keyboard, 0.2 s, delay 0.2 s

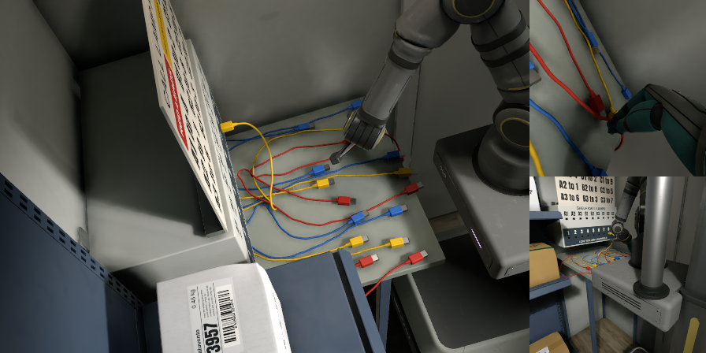R 58 1010 714, 25 97 6, -23 0 97, 0, tips 8 36 105, 14 40 104, 5 38 56. Base. Camera 1883, -14 84 53, 99 17 0

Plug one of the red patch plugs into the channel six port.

> a18 r10 s4
